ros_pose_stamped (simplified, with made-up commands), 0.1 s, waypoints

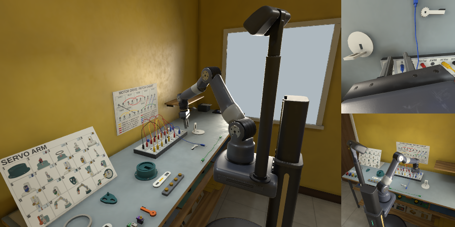R 503 -236 103, -13 -2 -99, -19 98 0, 30. Base. Camera -106 1036 606, 49 -83 -27, -87 -50 -3
pose: {position: {x: 0.5030, y: -0.2363, z: 0.1033}, orientation: {x: 0.097, y: -0.993, z: 0.006, w: 0.067}}
gripper: {position: 0.0302}
base: {forward: 0.0000, left: 0.0000, turn_left: 0.000}

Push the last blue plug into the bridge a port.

pose: {position: {x: 0.4222, y: -0.1913, z: 0.0814}, orientation: {x: 0.023, y: -0.954, z: 0.004, w: 0.297}}
gripper: {position: 0.0311}
base: {forward: 0.0000, left: 0.0001, turn_left: 0.000}
